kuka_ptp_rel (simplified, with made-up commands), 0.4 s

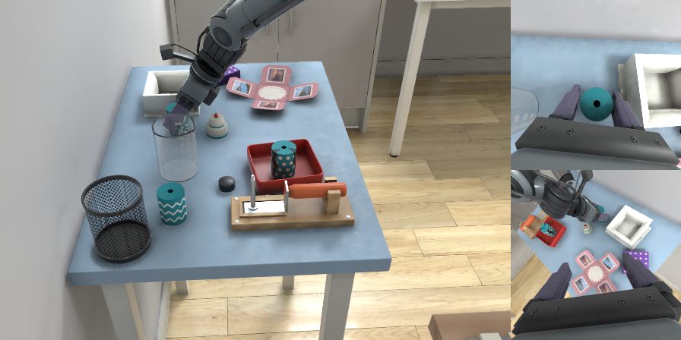R joints 29 36 -45 117 -67 -37 -98, 426 -43 238, 30 51 -81, 77 -63 -12, 94. L joints 57 26 -102 69 -18 -32 -76, 601 141 39, 56 -10 -82, -18 -98 0, 57. Torso joints 684. Base. Camera 467 1075 612, -3 -79 -62, -100 5 -1

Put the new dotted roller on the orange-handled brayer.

L: PTP_REL {A1 -0.35, A2 -0.40, A3 -0.21, A4 -0.88, A5 0.53, A6 0.38, A7 -0.22}
L: GRIP(55.4)
